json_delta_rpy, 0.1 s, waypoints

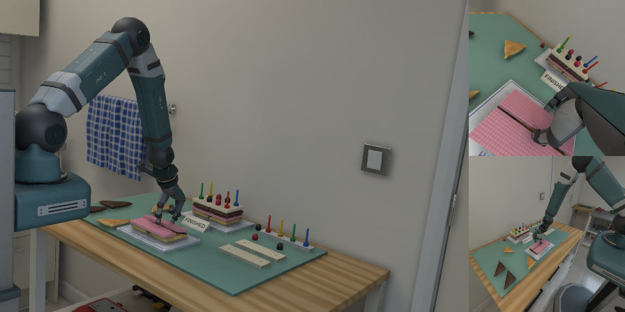R 532 87 60, -21 10 -97, 98 -4 -21, 27, tips 15 17 124, 15 74 126, 6 44 68. Base. Camera -469 -996 572, 76 63 -19, 65 -75 10

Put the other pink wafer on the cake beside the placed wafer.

{"arm": {"position": {"x": 0.1, "y": 0.0, "z": 0.5}, "rotation": {"roll": -0.1, "pitch": -0.1, "yaw": 0.0}, "grip": 0.31, "thumb": {"thumb_x": 0.0, "thumb_y": -3.2, "thumb_z": 0.1}, "index": {"index_x": -0.1, "index_y": 3.4, "index_z": 0.1}, "middle": {"middle_x": 0.0, "middle_y": 0.0, "middle_z": 0.7}}}
